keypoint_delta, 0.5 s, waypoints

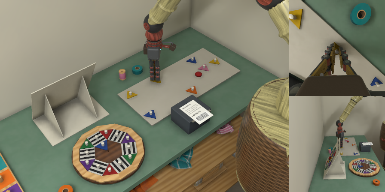R 2 1028 1240, 0 100 0, 14 0 99, 11. Camera 1066, -3 68 73, 100 5 0

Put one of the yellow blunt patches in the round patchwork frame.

R478460458504500504497500496
